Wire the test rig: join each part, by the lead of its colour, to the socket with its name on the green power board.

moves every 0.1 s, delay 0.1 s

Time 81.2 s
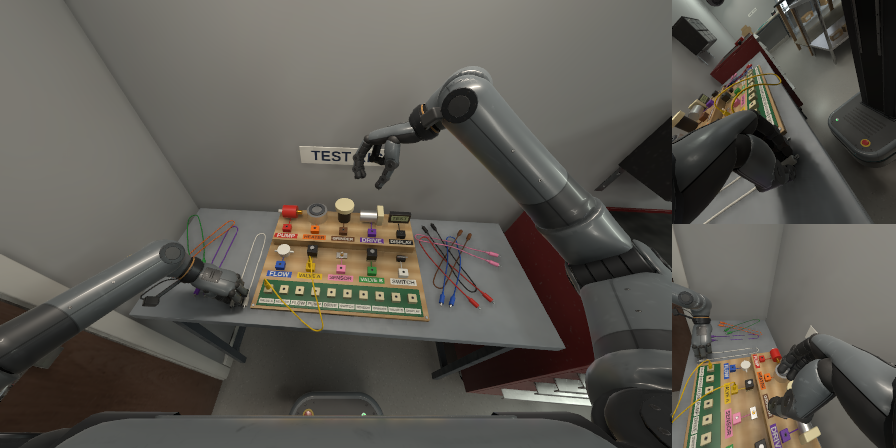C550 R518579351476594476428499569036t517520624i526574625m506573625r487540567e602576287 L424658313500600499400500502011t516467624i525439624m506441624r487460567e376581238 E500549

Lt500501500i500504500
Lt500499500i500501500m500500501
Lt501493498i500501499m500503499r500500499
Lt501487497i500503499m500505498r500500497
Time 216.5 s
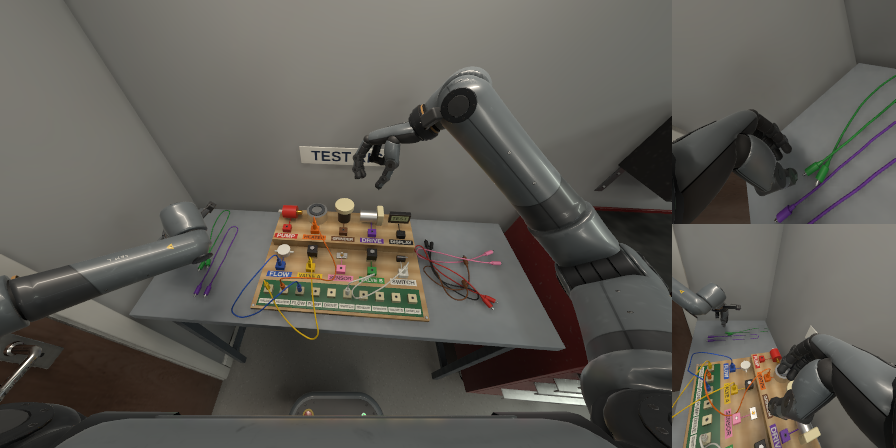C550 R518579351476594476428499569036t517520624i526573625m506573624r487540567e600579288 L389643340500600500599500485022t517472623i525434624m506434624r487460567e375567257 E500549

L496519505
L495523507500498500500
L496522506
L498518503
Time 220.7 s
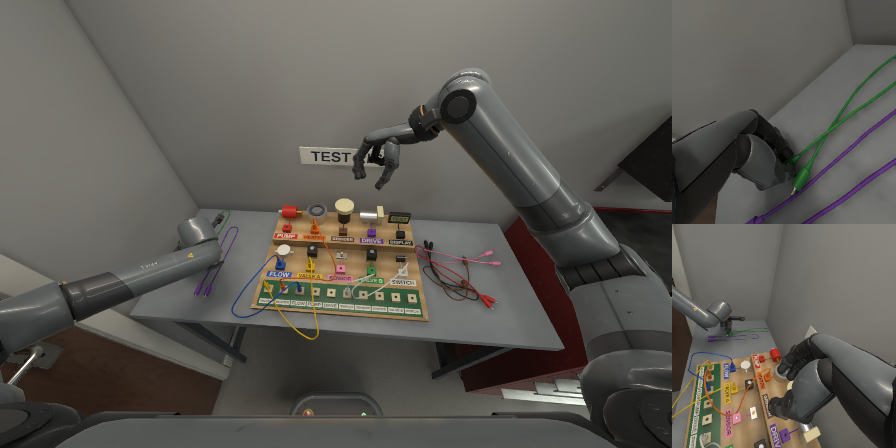C550 R518580351476594476428499569036t517520624i526573625m506573624r487540567e600579288 L387659344500600500599500487007t516467624i524443625m506444625r487460559e380578262 E500549

L500495501498502501500
L500492502498503501500r500499499
L501489502498504501500
L501487502497505502500
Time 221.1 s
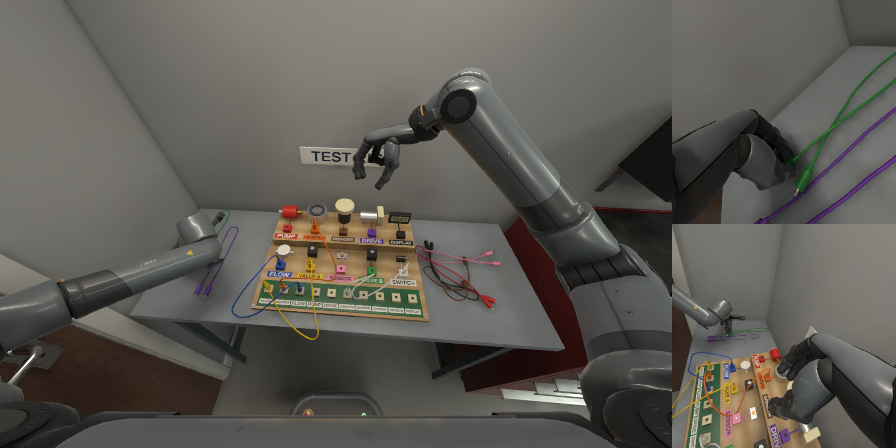C550 R518580351476594476428500569036t517520624i526573625m506573624r487540567e600579288 L387657344499600497599500483007t516466624i524443625m506444625r487458557e380577262 E500549

L500485502497506502500
L500483503496507502500
L501480504495508502500
L502478505494509503500
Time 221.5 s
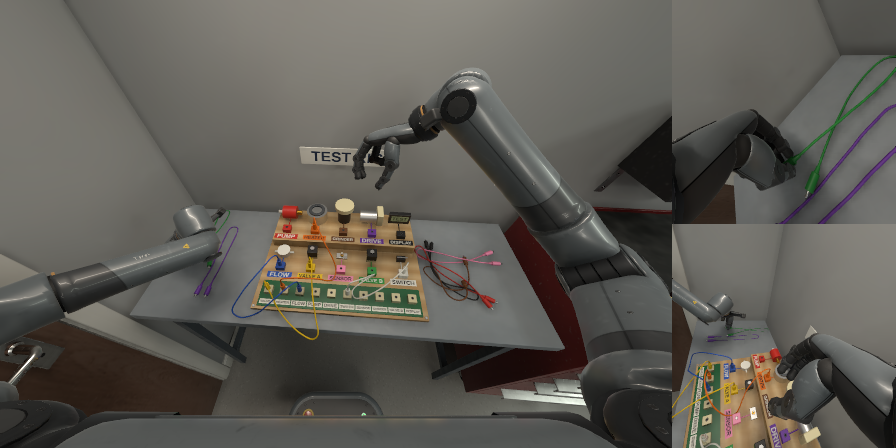C550 R518580351476594476428499569036t517520624i526573625m506573624r487540567e600579288 L387650345496600492596502474007t516466624i524443625m506444625r487458557e379574263 E500549

L502476505494510503500
L502473505494511503500
L502470505493512504500
L502468506492513504500
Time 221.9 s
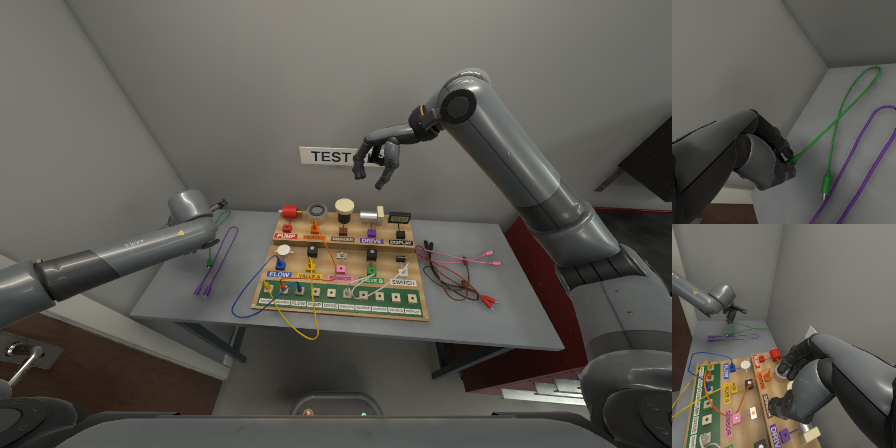C550 R518580351476594476428499569036t517520624i526573625m506573624r487540567e600579288 L388638347489598484591503459007t516466624i524443625m506444625r487458557e378569264 E500549

L502467507492515504500
L502466507491516505500e499481505
L503464507491516505500
L503462508492515505500
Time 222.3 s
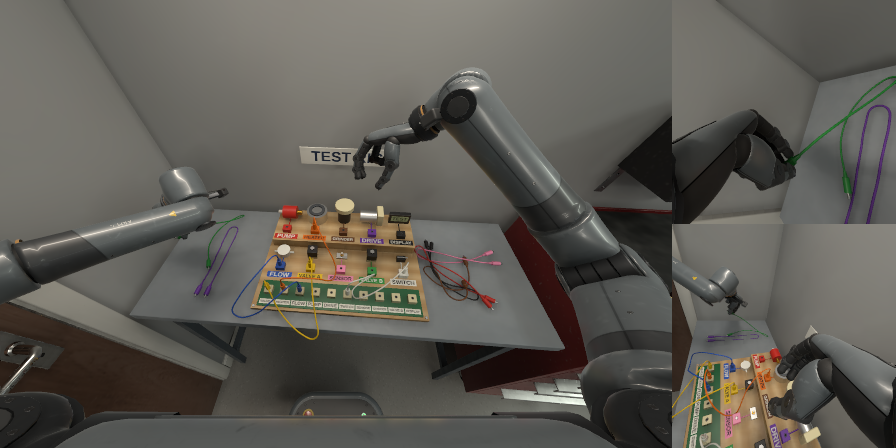C550 R518579351476594476428499569036t517520624i526573625m506573624r487540567e600579288 L388623350477594475579503438007t516466624i524443625m506444625r487458557e378562266 E500549

L503462507492515506500
L502461507492516506500
L502460508492516506500
L503460508493516506500
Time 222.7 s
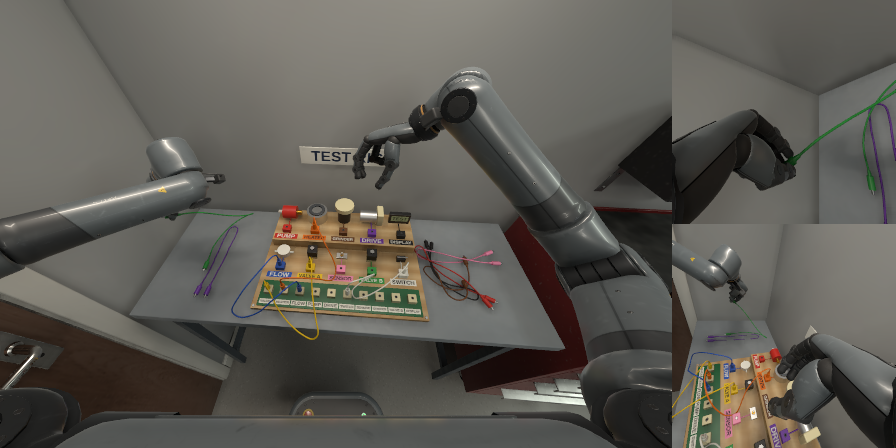C550 R518579351476594476428499569036t517520624i526573625m506573624r487540567e600579288 L389606353463588471562500421007t516466624i524443625m506444625r487458557e378556267 E500549

L503460507493516506500
L503459507493516507500
L504458507494516507500
L504456506494516507500
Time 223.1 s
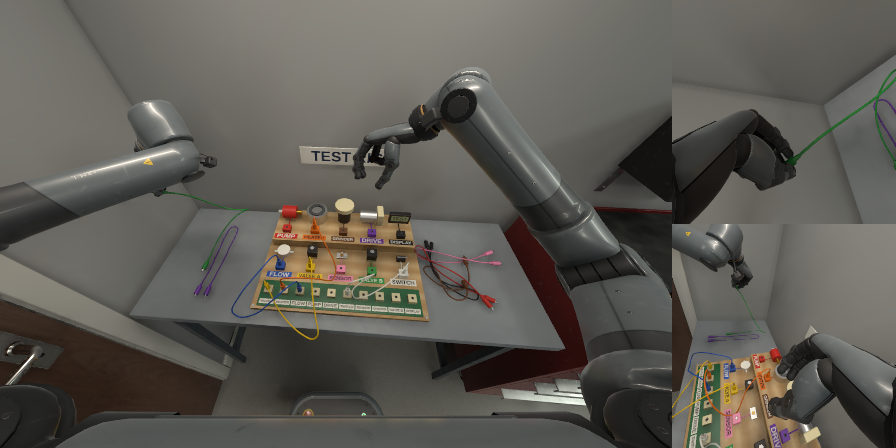C550 R518579351476594476428499569036t517520624i526573625m506573624r487540567e600579288 L390588356448581473541496409007t516466624i524443625m506444625r487458557e378550268 E500549

L504456505494516508500e501484500
L505455505495516508500e503483502
L507455505495516507500
L508453504496516507500
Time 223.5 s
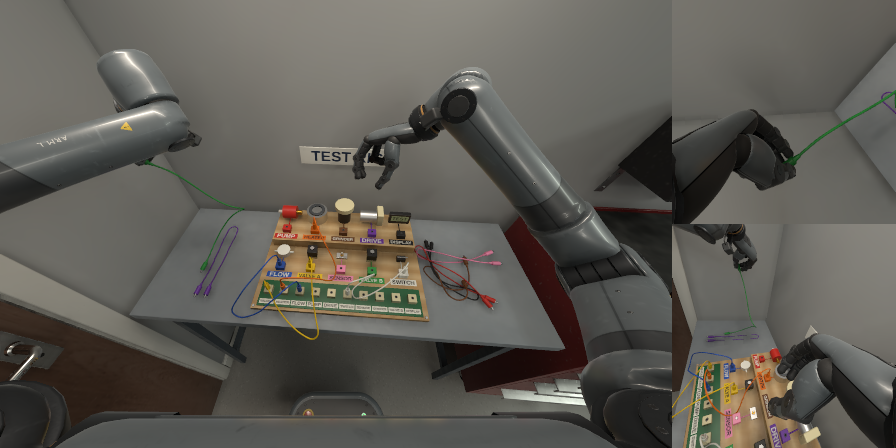C550 R518579351476594476428499569036t517520624i526573625m506573624r487540567e600579288 L391571358435573480521492403007t516466624i524443625m506444625r487458557e379544269 E500549

L509453503496517507500
L511452502497517507500
L512453500498517507500
L513453499498517506500
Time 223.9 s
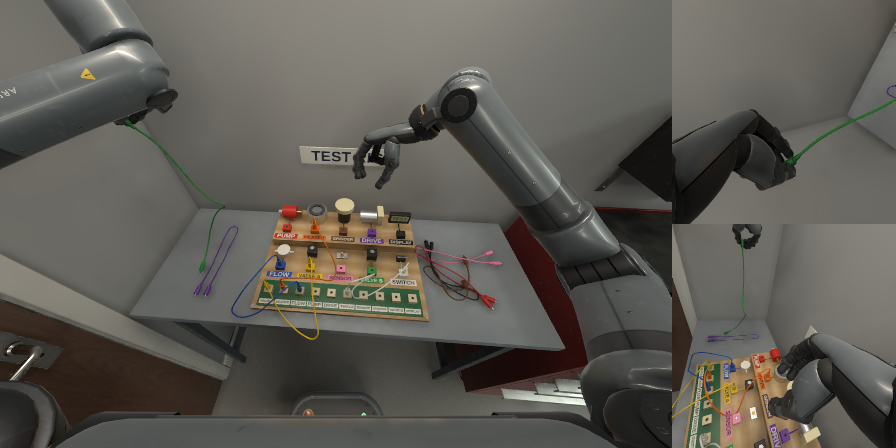C550 R518579351476594476428500569036t517520624i526573625m506573624r487540567e600579288 L396547361423564496494487401007t516466624i524443625m506444625r487458557e380538269 E500549

L515453498498517505500
L517454498498517505500e504486501
L518454496499517504500
L518455495500517503500
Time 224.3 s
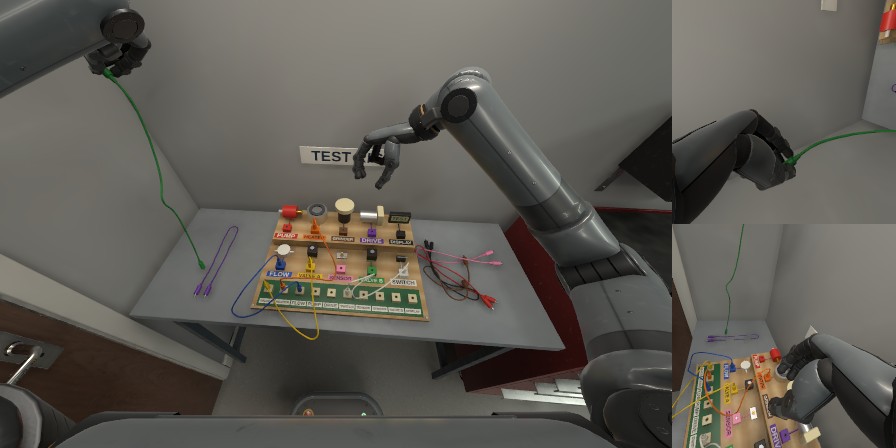C550 R518579351476594476428499569036t517520624i526573625m506573624r487540567e600579288 L401529361420558513472483405007t516466624i524443625m506444625r487458557e382533270 E500549

L520457494501518503500
L521459492501518502500
L522460491501518501500
L523462491501518501500
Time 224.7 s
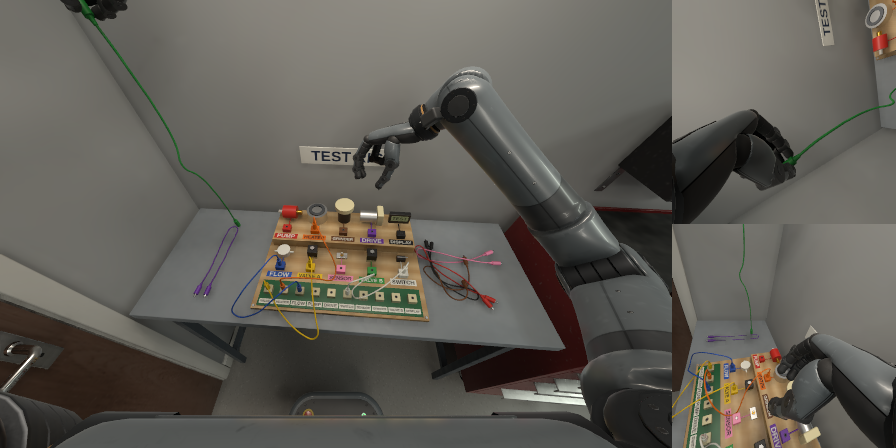C550 R518579351476594476428499569036t517520624i526573625m506573624r487540567e600579288 L411508358425555537446482418007t516466624i524443625m506444625r487458557e384528271 E500549

L524465490501518501500
L524466489502519500500
L525468489502519499500
L525470489502518499500t501485495i499509497m500509496r500499499e506490503
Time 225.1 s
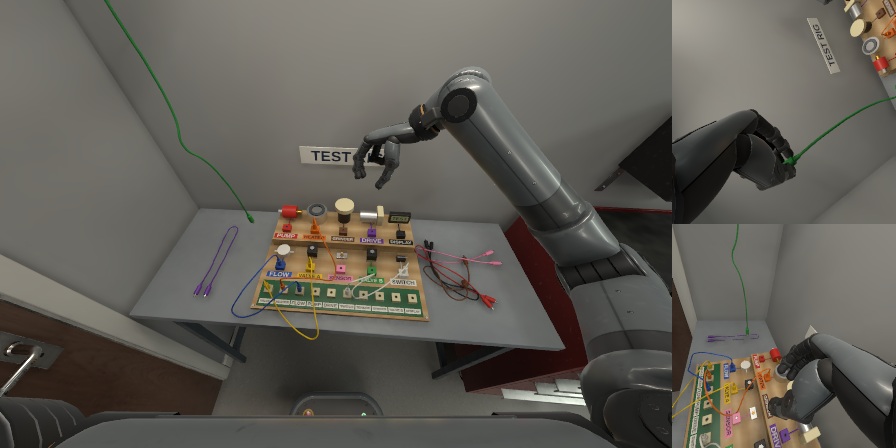C550 R518579351476594476428499569036t517520624i526573625m506573624r487540567e600579288 L422492355438553558425483436007t516466624i524443625m506444625r487458557e386524273 E500549

L526473489502518498500
L526475488502519498500
L527478488503519498500
L527479489503518498500
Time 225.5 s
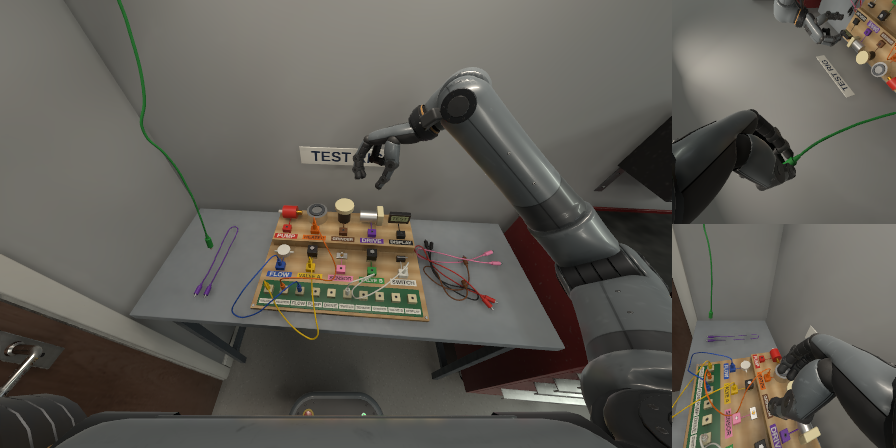C550 R518579351476594476428499569036t517520624i526573625m506573624r487540567e600579288 L435481350459552575410487459007t516467624i524443625m506444625r486457556e389521275 E500549

L528481490502518498500
L529482490503518498500
L530483490503519497500
L531485490502519497500
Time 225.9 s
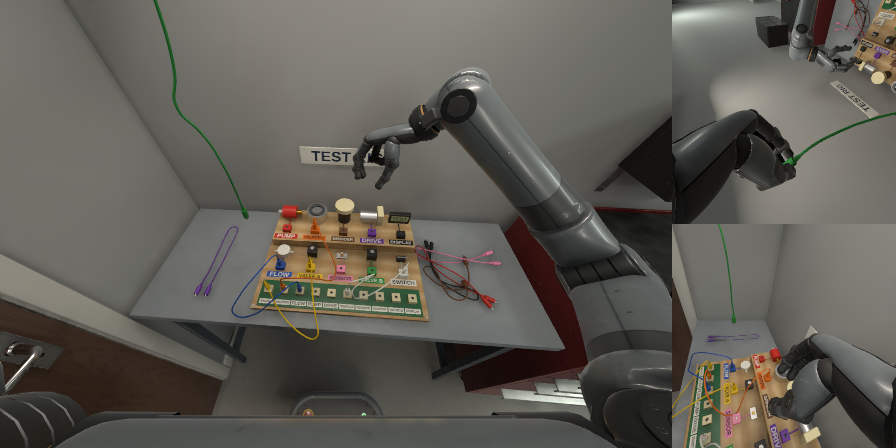C550 R518579351476594476428499569036t517520624i526573625m506573624r487540567e600579288 L448473346482549585402491485007t516467624i524443625m506444625r486457556e393519279 E500549

L532486491503518497500
L533486492503518497500
L533487492502518497500
L534489492502518497500e515496512
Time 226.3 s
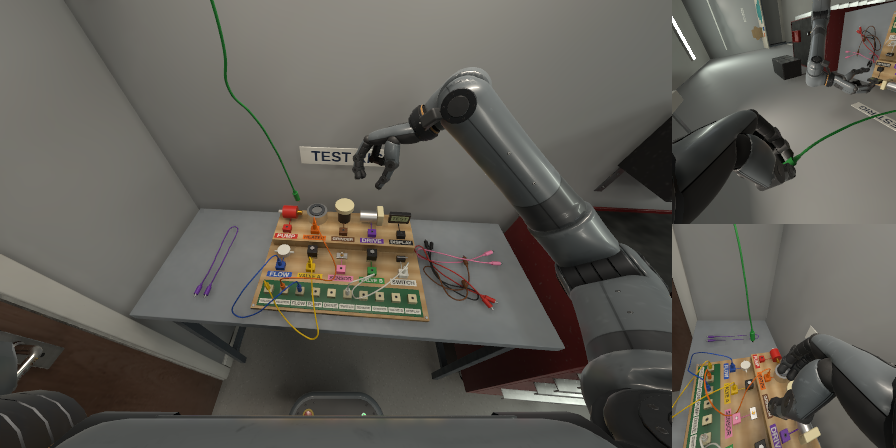C550 R518579351476594476428499569036t517520624i526573625m506573624r487540567e600579288 L463466342509546588401495513007t516467624i524443625m506444625r486457556e398518284 E500549

L534490493503518497500e515497511
L533489494503518497500e517497512
L531491494502516498500
L530492495502515498500
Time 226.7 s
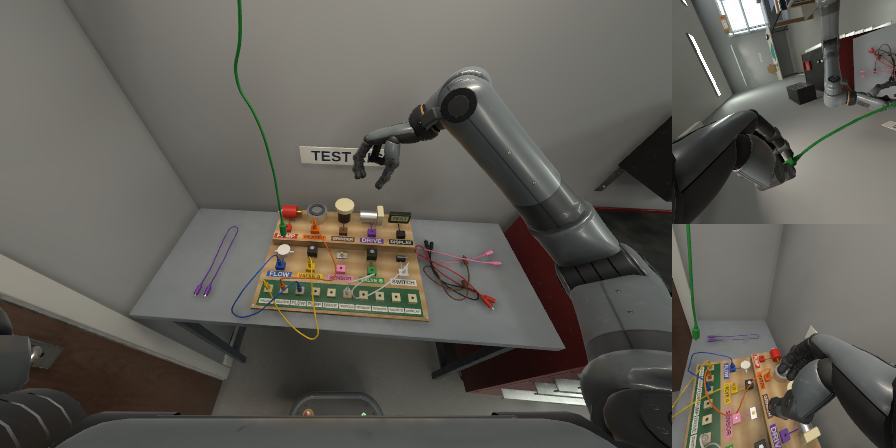C550 R518579351476594476428499569036t517520624i526573625m506573624r487540567e600579288 L479461339534542584408498539007t516467624i524443625m506444625r486457556e405516289 E500549

L527493495502514497500
L525493496502512497500
L522494497502511498500
L519495497501510498500
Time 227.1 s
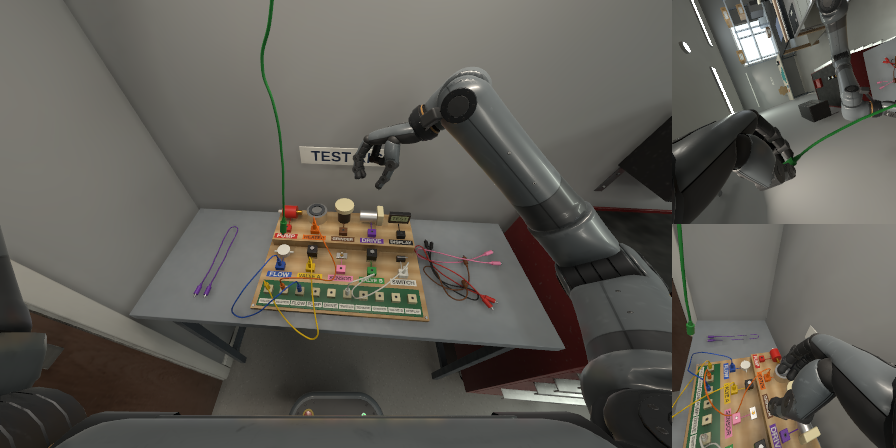C550 R518579351476594476428499569036t517520624i526573625m506573624r487540567e600579288 L491458337552538577417500556007t516467624i524443625m506444625r486457556e413515294 E500549

L517496497501508498500
L515496497501507499500
L512497498501506499500
L510498498501505499500
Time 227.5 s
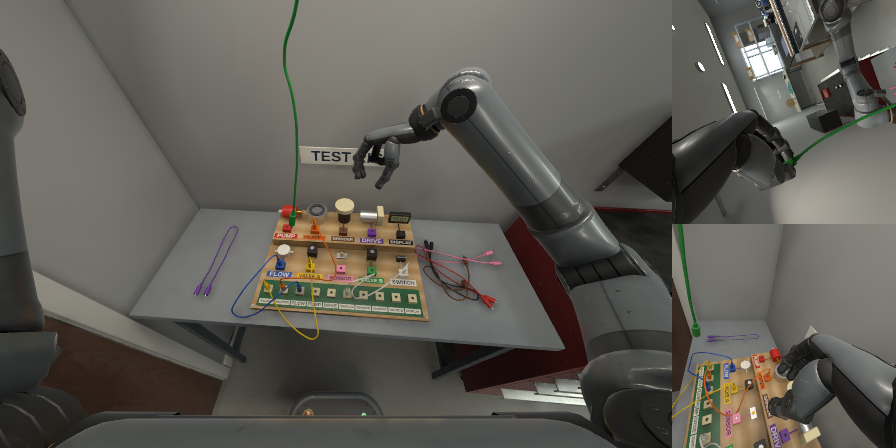C550 R518579351476594476428499569036t517520624i526573625m506573624r487540567e600579288 L498457336561536571424501565007t516467624i524443625m506444625r486457556e419514297 E500549

L508499499501504499500
L505498499500503499500
L503499499
hold
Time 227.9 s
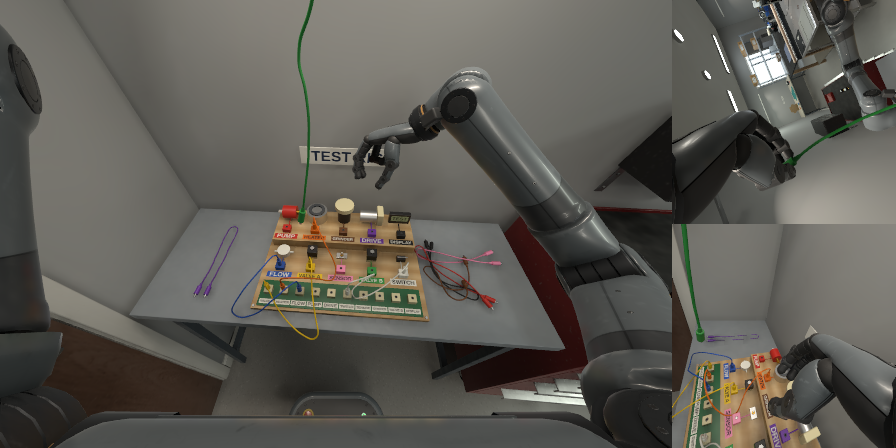C550 R518579351476594476428499569036t517520624i526573625m506573624r487540567e600579288 L502456336566535567428501570007t516467624i524443625m506444625r486457556e422514298 E500549

hold
hold
hold
hold
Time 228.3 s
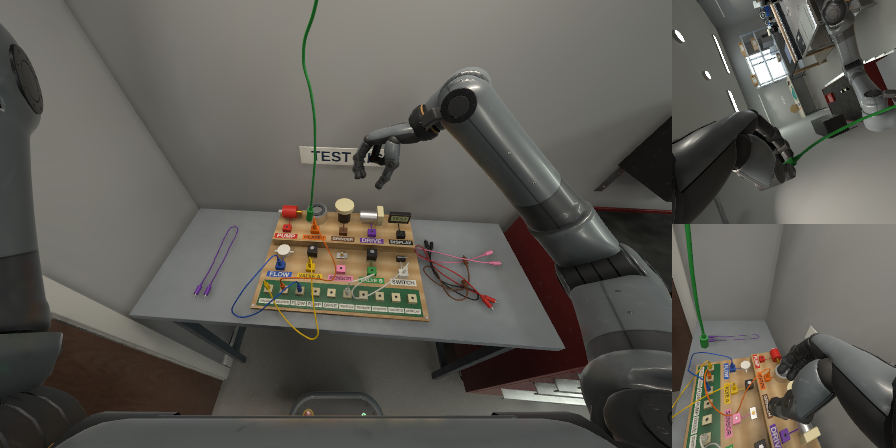C550 R518579351476594476428499569036t517520624i526573625m506573624r487540567e600579288 L502456335566535567428501570007t516467624i524443625m506444625r486457556e423514298 E500549

L499500500
hold
hold
hold
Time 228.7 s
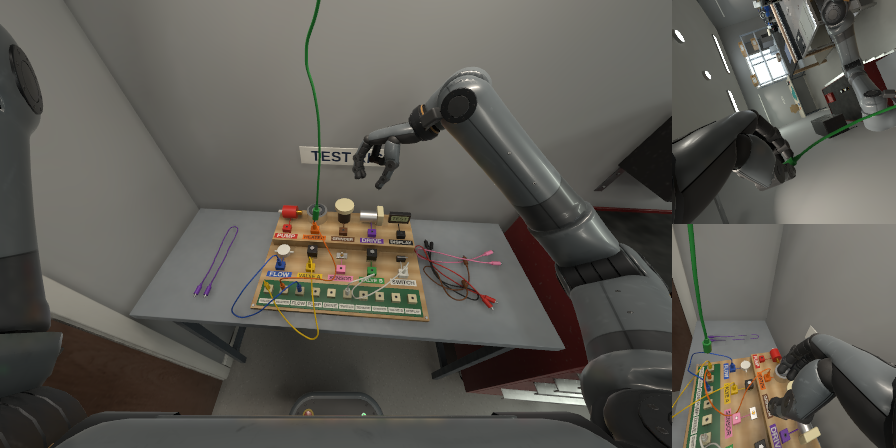C550 R518579351476594476428499569036t517520624i526573625m506573624r487540567e600579288 L502456336566535567428501570007t516467624i524443625m506444625r486457556e422514298 E500549

hold
hold
hold
R492501492499500501500
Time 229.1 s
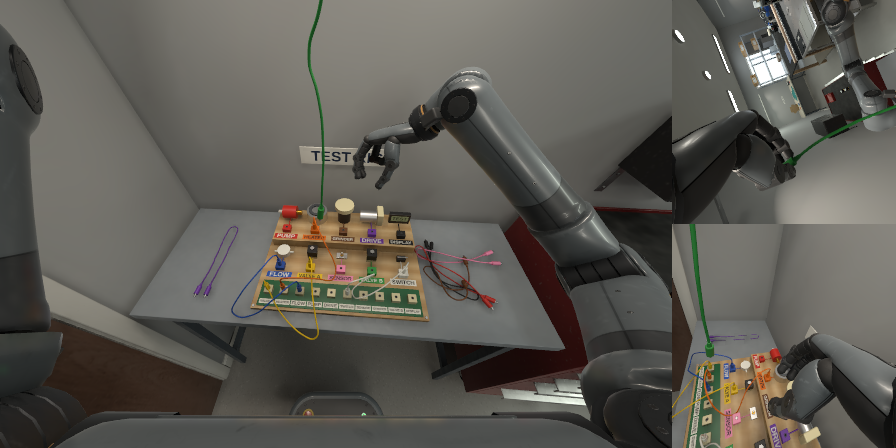C550 R518579351476594476428499569036t517520624i526573625m506573624r487540567e600579288 L502456336566535567428501570007t516467624i524443625m506444625r486457556e422514298 E500549

R483501484497500503500
R475502478495500505500
R472502476495500506500
R474502478495500505500
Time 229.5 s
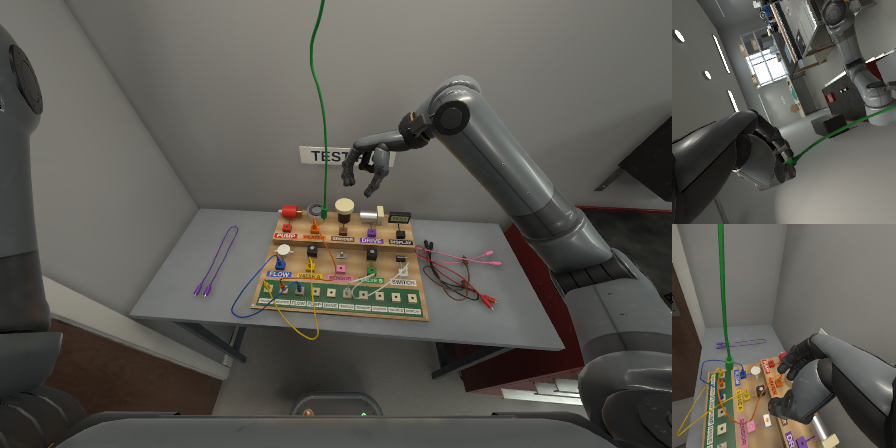C550 R510580344471591471428499569036t517520624i526573625m506573624r487540567e599581287 L502456336566535567428501570007t516467624i524443625m506444625r486457556e422514298 E500549

R480501482496500504500
R489500490 L500500500
hold
R500500500
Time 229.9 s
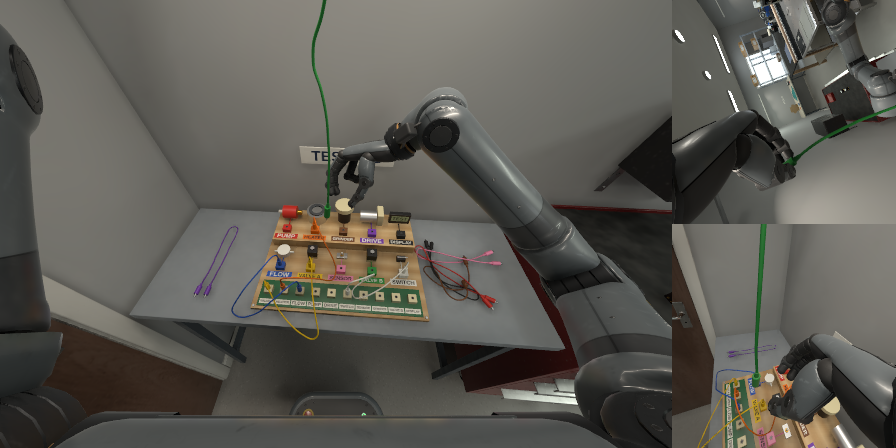C550 R503580338467589467428499570036t517520624i526573625m506573624r487540567e597584287 L501456336566535567428501570007t516467624i524443625m506444625r486457556e423514298 E500549

hold
hold
hold
hold
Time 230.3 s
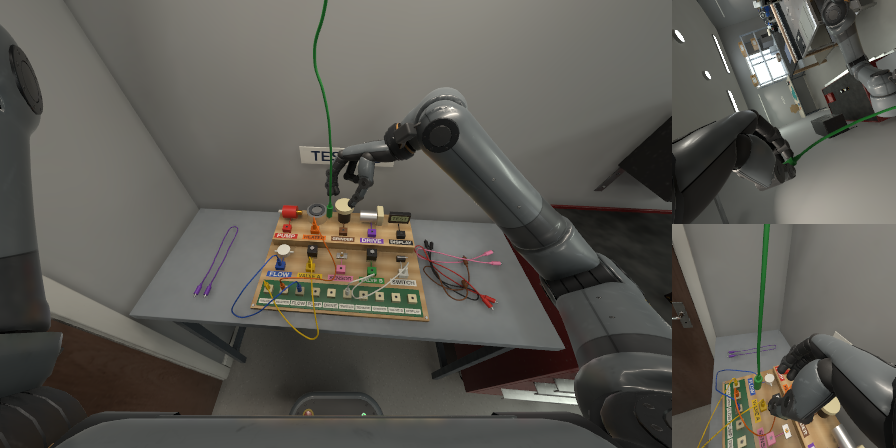C550 R503580338467588467428499569036t517520624i526573625m506573624r487540567e597584287 L501456336566535567428501570007t516467624i524443625m506444625r486457556e422514298 E500549

hold
hold
hold
R500502497503500497500
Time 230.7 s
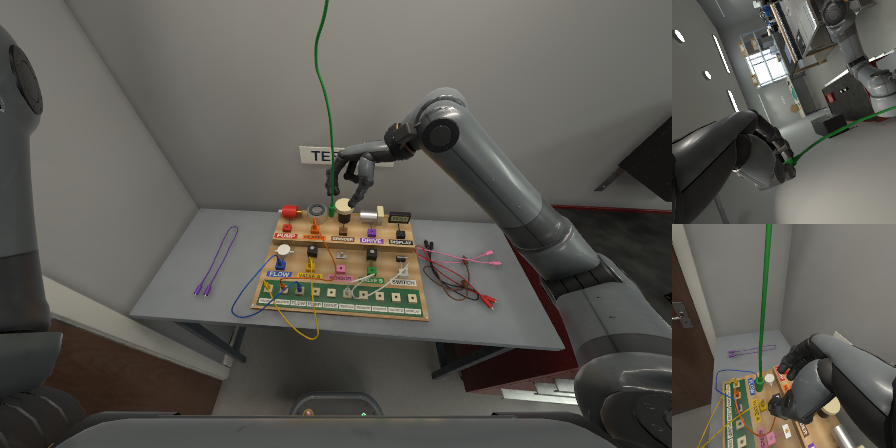C550 R503580338467588467428499569036t517520624i526573625m506573624r487540567e597584287 L501456336566535567428501570007t516467624i524443625m506444625r486457556e422514298 E500549

R500504494505500495500
R499503495504500496500
hold
hold
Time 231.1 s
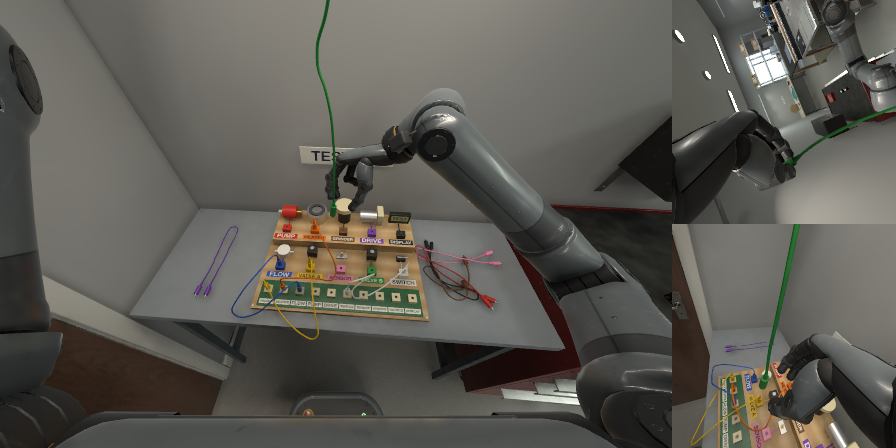C550 R503582336471591472428499569036t517520624i526573625m506573624r487540567e598584287 L501456336566535567428501570007t516467624i524443625m506444625r486457556e422514298 E500549

hold
hold
hold
hold
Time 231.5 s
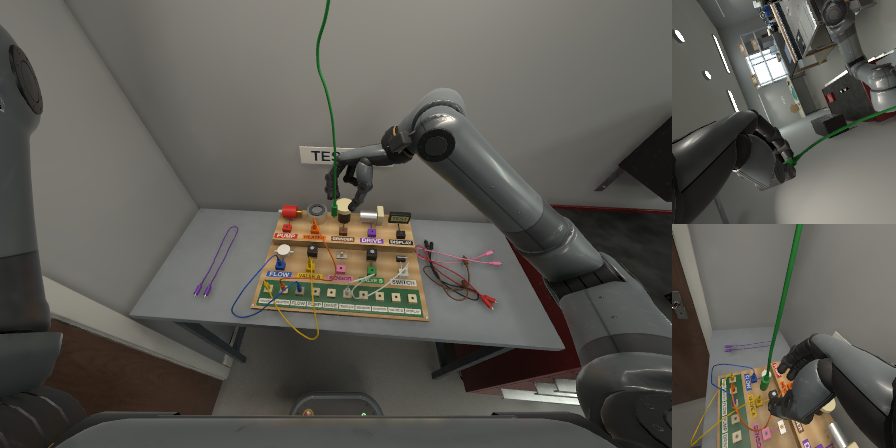C550 R503582336472592472428499569036t517520624i526573625m506573624r487540567e598584287 L501456336566535567428501570007t516467624i524443625m506444625r486457556e422514298 E500549

hold
hold
hold
R495500494502500497500t500504500i500497500m500497500
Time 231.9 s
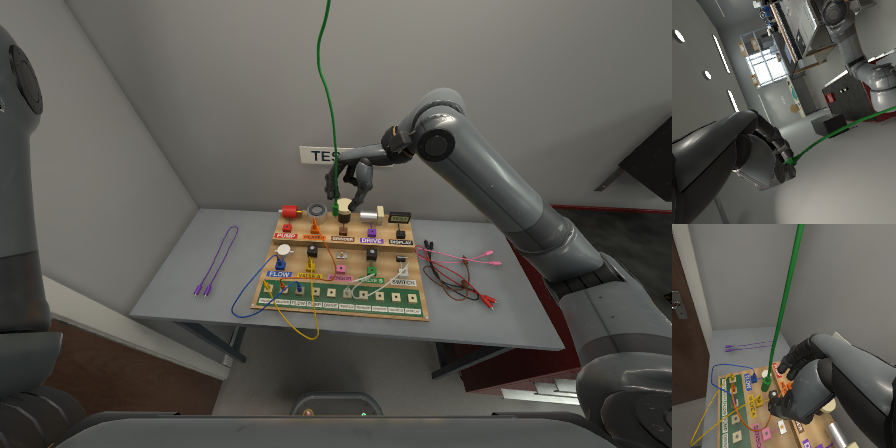C550 R503582336472592472428499569036t517520624i526573625m506573624r487540567e598584287 L501456336566535567428501570007t516467624i524443625m506444625r486457556e422514298 E500549

R491500488504499495500t500506500i500495500m500496500
R491500489504499496500m500496500
R493500492t500505500i500495500m500496500
Rt500504500i500495500m500496500
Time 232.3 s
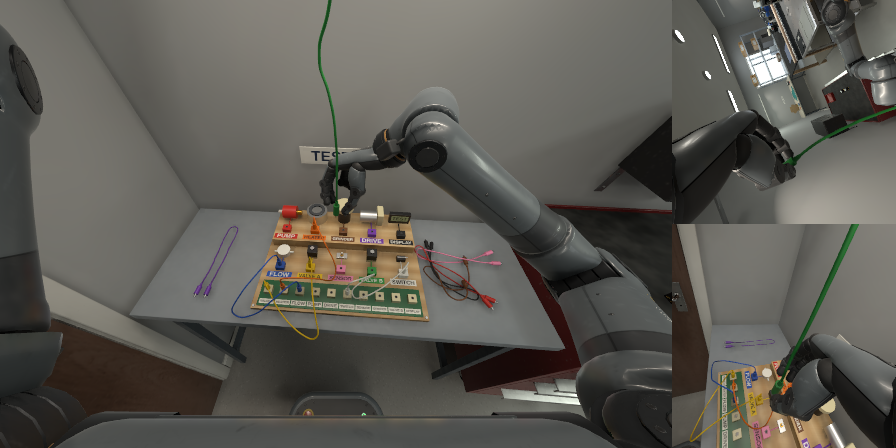C550 R500582333477594476427500569027t517525624i525569625m506569624r487540567e597583288 L501456336566535567428501570007t516467624i524443625m506444625r486457556e422514298 E500549

R501500500t500504500i500495500m500496500
Rt500504500i500495500m500496500
Rt500504500i500495500m500496500
R501500500t500504500i500495500m500496500
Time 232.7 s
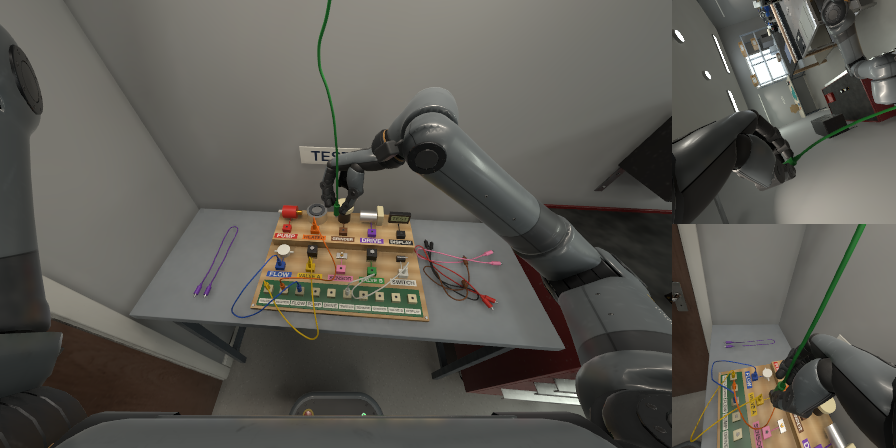C550 R499582332477594476427500569018t517530624i525563625m506565624r487540567e597583288 L501456336566535567428501570007t516467624i524443625m506444625r486457556e422514298 E500549

Rt500504500i499495500m500496500
Rt500504500i499495500m500496500
Rt500505500i499494500m500496500
Rt500500499i500499499m500496500
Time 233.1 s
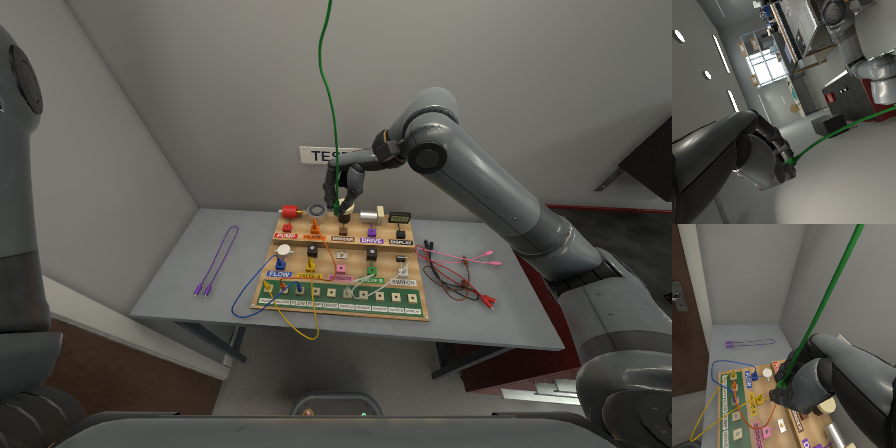C550 R500582332477594476427500569008t516534624i524558625m506559624r487540567e597583288 L501456336566535567428501570007t516467624i524443625m506444625r486457556e422514298 E500549

Rt500499499i500500499m500495500
R501499500m500495500 L499500499
R503495501m500495500 L496504499499499501500
R507491503501499501500t501505499i500498499m500500499 L492509498496498501500
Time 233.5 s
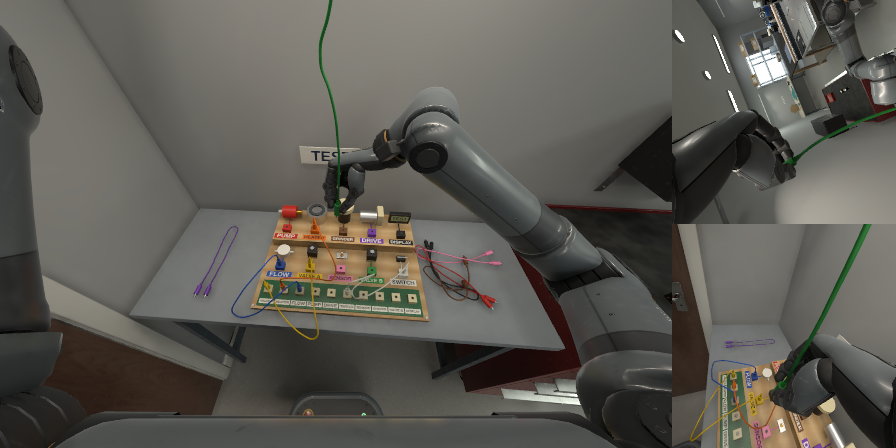C550 R500582333477594476427500569007t516532623i524558625m506554625r487540567e597583288 L501456335565535567428501570007t516467624i524443625m506444625r486457556e422514298 E500549

R513484506502498501500t501509498i500496499m500499498r500500498 L486516497493496501500e482509497
R519477508503497502500r500500497 L480522496490493501500
R524470509505496502500t501508498i500495499m500497499 L475528495487492502500
R527466509507496503500t501509498i500494498m500497499r500500497 L472532494485491502500
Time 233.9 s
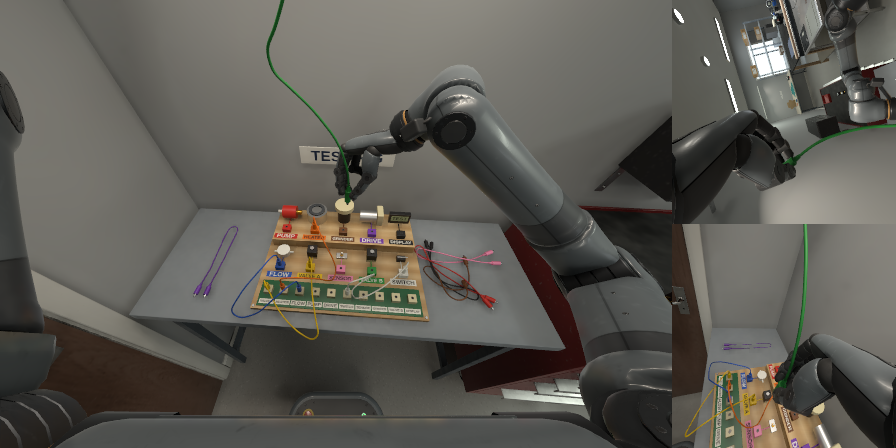C550 R507573336475594479425495566005t517534623i524558625m506555624r487540564e599580287 L494464334559544567423508563007t516467624i524443625m506444625r486457556e415518297 E500549

R528465507508497503500t501509497m500496498r500500497 L472534494484490502500
R528465506509498503500t501510497i499493498m500496498r500500497 L473536495483490503500
R526464505511499503500r500500497 L475536495484490503500e472516484
R523465504512500503500r500500497 L477535496484490502500e473514482
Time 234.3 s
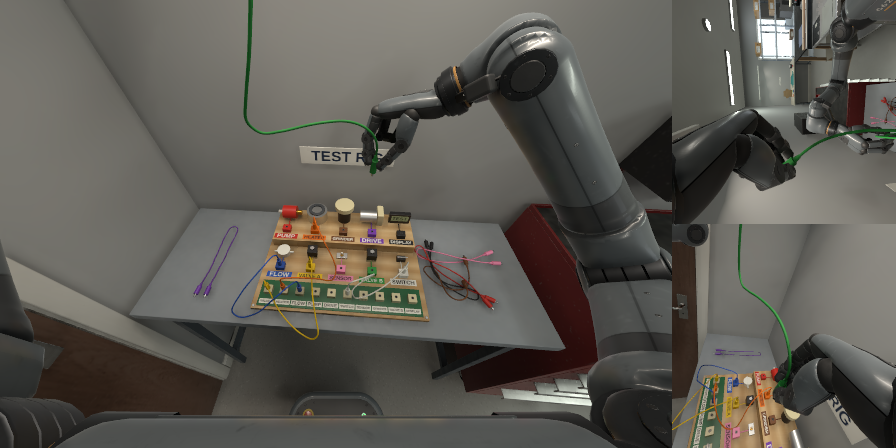C550 R519558339471595490423483562004t516535623i524557625m506554624r487540561e604576286 L482480332548562563414519547007t516467624i524443625m506444625r486457556e402527293 E500549

R521465503512500504500 L479535497484490502500e476513482
R519465503512500504500r500501498 L481535498484491503500e480512483
R516465503512501504500 L484536500484491503500
R513465504512501503500 L488536501484490502500
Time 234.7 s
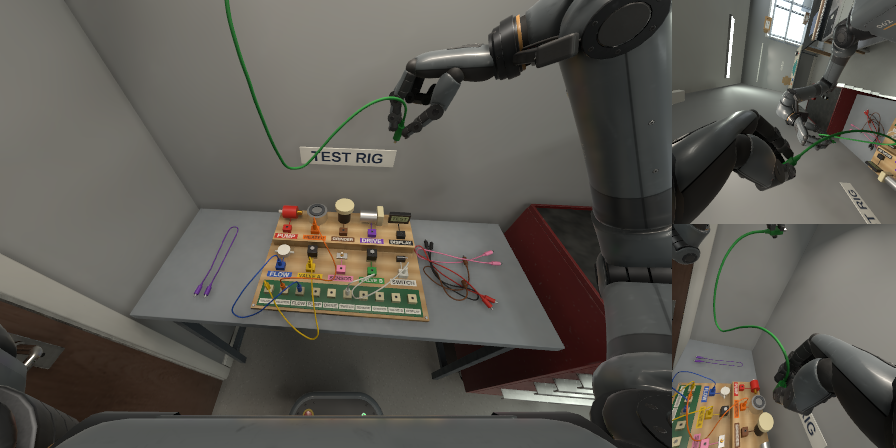C550 R528543341466594508425468557004t516535623i524557625m506554624r487541558e607573284 L472497330537577552407525529007t516467624i524443625m506444625r486457556e391534285 E500549

R510465504512501503500r500501499 L491535502484490502500
R508465503513501504500 L493536503484490502500
R504465503513500504500 L496536504485490502500
R500464503513500504500 L499537505485490502500e493504490
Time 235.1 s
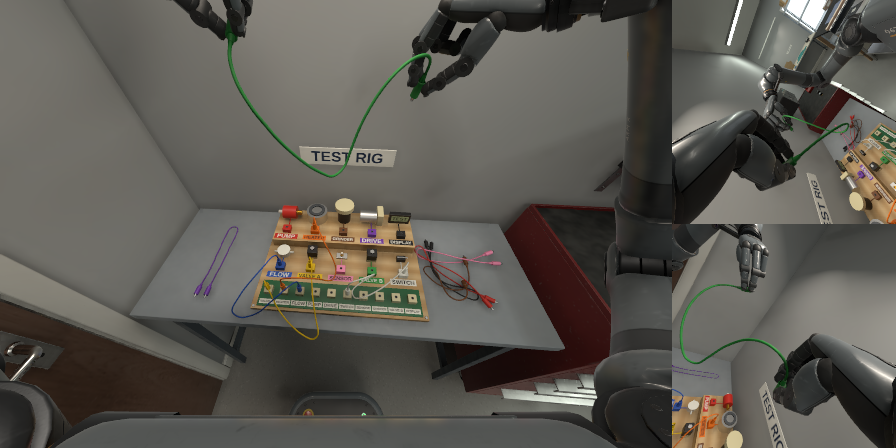C550 R531527343461588526427453550004t516535623i524557625m506554624r487542557e607570285 L468513331528589537404527508007t516467624i524443625m506444625r486457556e385538278 E500549

R497464503513500504500 L502538507484490502500e495503493
R494464503513500503500 L505538508484489502500
R491464502514500503500 L510538509485489502500
R487464502514500504500 L513539510485490501500
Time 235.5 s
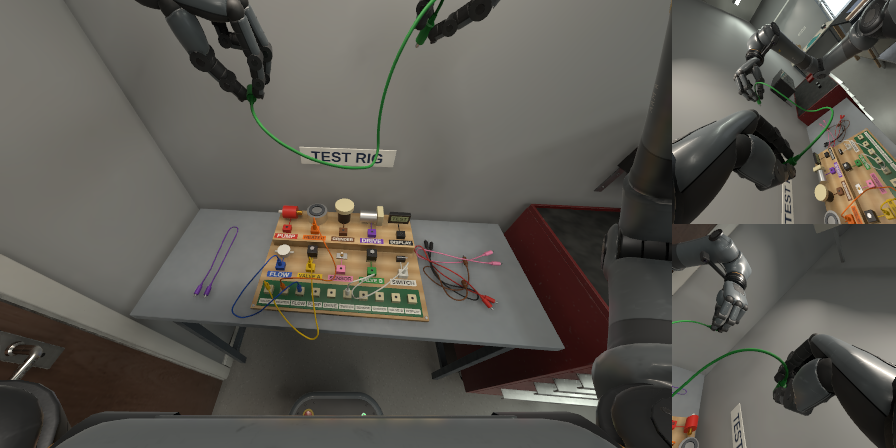C550 R530511345457580543430441540004t516535623i524557625m506554624r487542557e605565288 L470530333520596519404523486007t516467624i524443625m506444625r486457556e383541275 E500549

R484463502514500504500i499493497r500501499 L515539512485490501500
R482463501514500504500 L518540513485489501500
R479464501514499504500t501511497i499492497 L521540513485489500500
R476463500514499503500t502513496i499491497m500495498 L523541514485489500500e510507514
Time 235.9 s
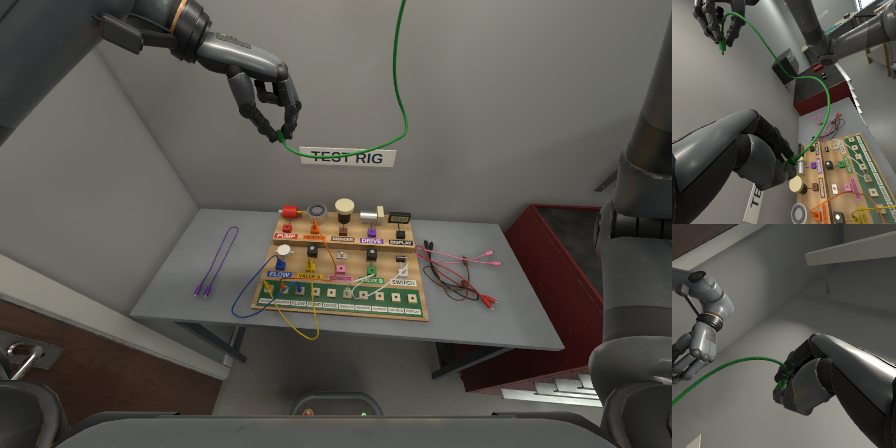C550 R522494346453566558433430526004t516535623i524557625m506554624r486543556e601559293 L477548338517598499407516466007t516467624i524443625m506444625r486457556e385545280 E500549

R475463500514499503500t502515496m500494498 L525540515486489501500e513508517
R474464500514499503500 L525538515487489501500
R477468500513499503500i499490496m500494497 L524535513488490501500
R480474499511499503500t502514495 L521530511490491500500
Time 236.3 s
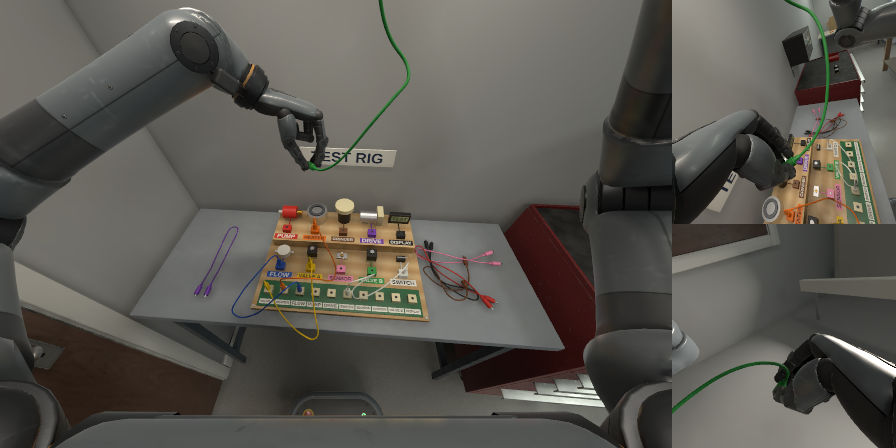C550 R511478347449551569436424509004t516535623i524557625m506554625r486543556e593551299 L488565343518596480414505449007t516467624i524443625m506444625r486457556e391549288 E500549

R485480499508499502500t502511496i499491497m500495497 L516521508493493500500
R491487499505499501500t502510497i499492497m500496498 L510513505496496500500
R496494499503499501500t502510497i499493497 L505506502
hold
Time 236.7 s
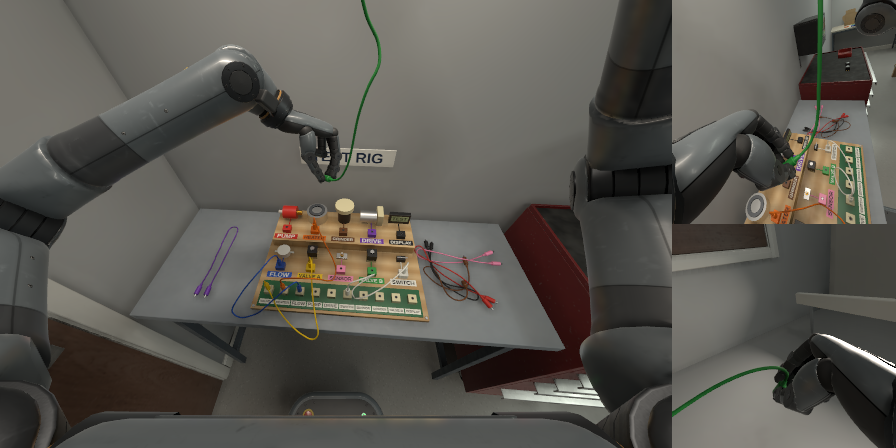C550 R505470347447543574437422501004t516535623i524556625m506554624r486543556e588546302 L494573346520594471419499441007t516467624i524443625m506444625r486457556e396553292 E500549

R500500499
hold
Lt501489497i500507498m500506497
Lt500496499i500502499m500502499
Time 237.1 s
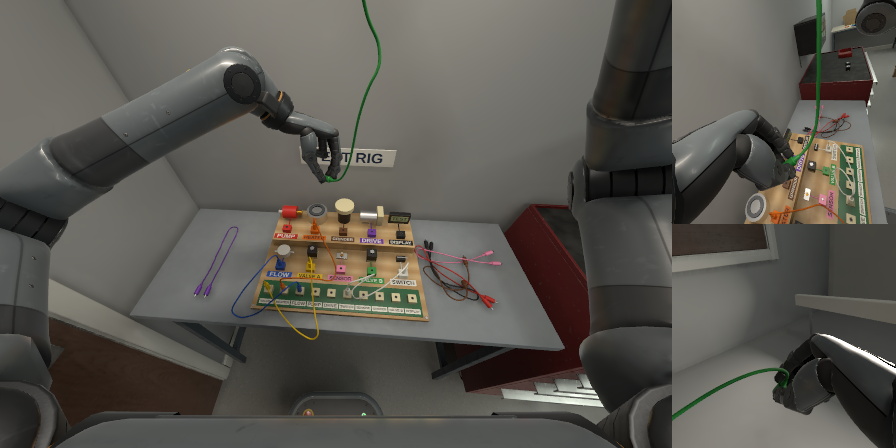C550 R505470347447542574438422500004t516535623i524557624m506554624r486543556e588547302 L494573347520594472419500441007t516467624i524443625m506444625r486457556e396553293 E500549

Lt500501500i500499500m500499500
Lt500501500i500498500m500499500
Lt500501500i500498500m500498500
Lt500504500i501495500m500494500r500501502
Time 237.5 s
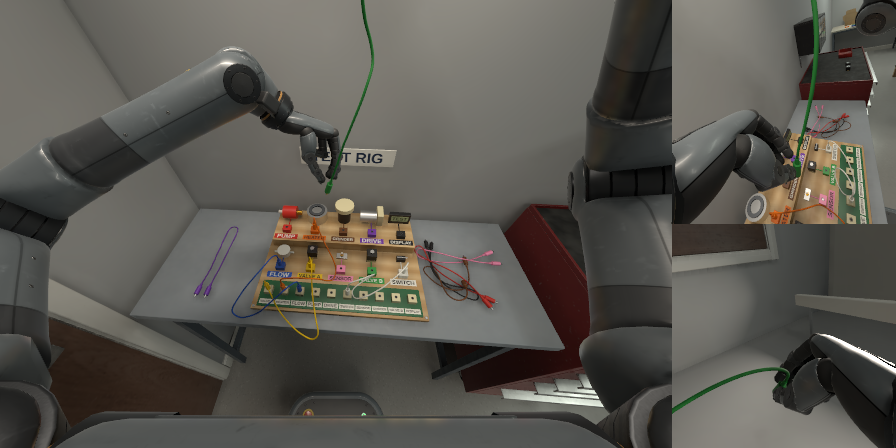C550 R505470347447542574438422500004t516535623i524556624m506554624r486543556e588547302 L494573347520594472419500441009t516468624i524442625m506443625r486457556e396553293 E500549

Lt501508500i501490500m500489500r500501505
Lt501512500i501486500m500485500r500501505
Lt501508500r500501505
Lr500501505
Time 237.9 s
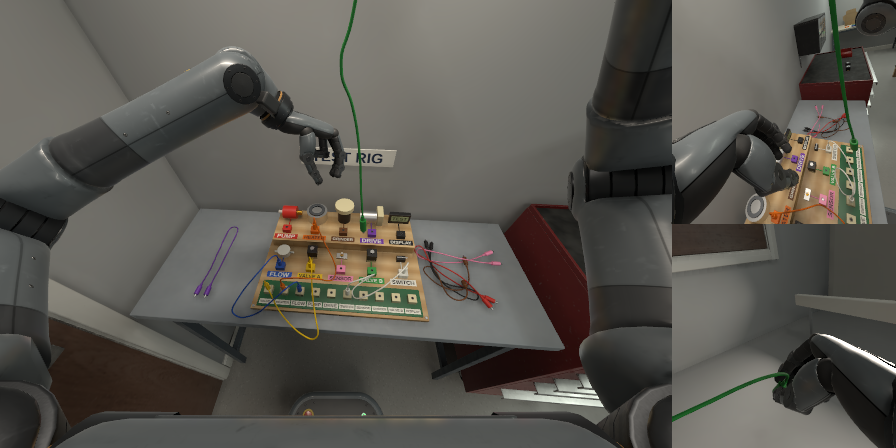C550 R505470347447542574438422500004t516535623i524556624m506554624r486543556e588547302 L494573347520594472419500441026t517475624i525433625m506433625r487458560e396553293 E500549

Lr500501504
Lr500501503
hold
hold
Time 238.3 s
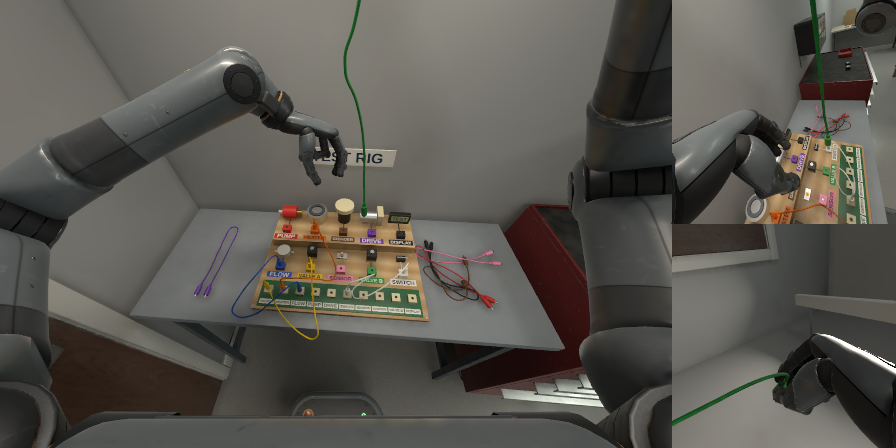C550 R505470347447542574438422500004t516535623i524556624m506554624r486543556e588547302 L494573347520594472419500441037t517480624i526427625m506426625r487460566e396553293 E500549

Lr500500501
hold
hold
hold
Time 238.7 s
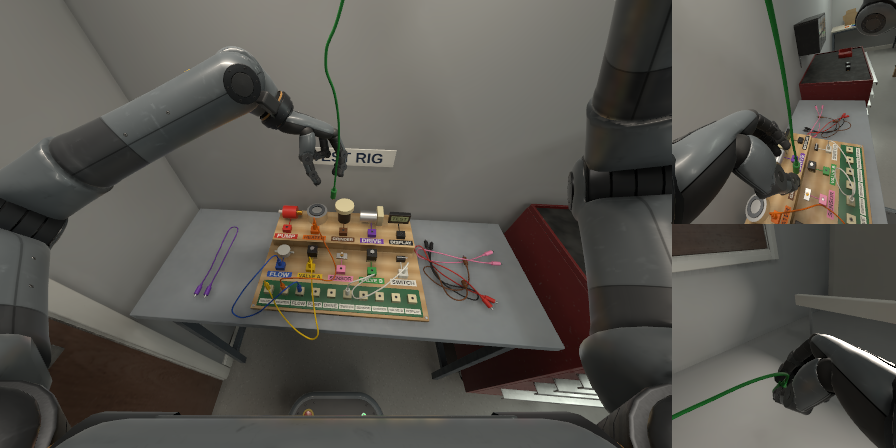C550 R505470347447542574438422500004t516535623i524556624m506554624r486543556e588547302 L494573347520594472419500441037t517480624i526427625m506426625r487460567e396553293 E500549

L499501500
L497503503
L494506507500499500500
L492510511
